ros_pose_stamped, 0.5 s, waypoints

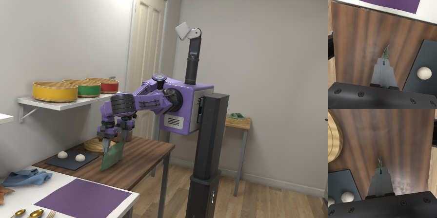R 382 89 932, 0 0 -100, -98 -18 0, 2. L 345 309 931, 0 0 -100, 98 18 0, 2. Base. Camera -567 1549 1457, 43 -88 -18, -88 -45 11
right_pose: {position: {x: 0.3816, y: 0.0890, z: 0.9318}, orientation: {x: -0.768, y: 0.641, z: -0.001, w: 0.000}}
right_gripper: {position: 0.0020}
left_pose: {position: {x: 0.3449, y: 0.3086, z: 0.9313}, orientation: {x: 0.640, y: 0.768, z: 0.000, w: 0.001}}
left_gripper: {position: 0.0020}
base: {forward: 0.0000, left: 0.0000, turn_left: 0.000}

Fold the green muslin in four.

right_pose: {position: {x: 0.4004, y: 0.0087, z: 0.9318}, orientation: {x: -0.770, y: 0.638, z: -0.001, w: 0.001}}
right_gripper: {position: 0.0014}
left_pose: {position: {x: 0.3638, y: 0.2283, z: 0.9313}, orientation: {x: 0.637, y: 0.770, z: 0.000, w: -0.001}}
left_gripper: {position: 0.0010}
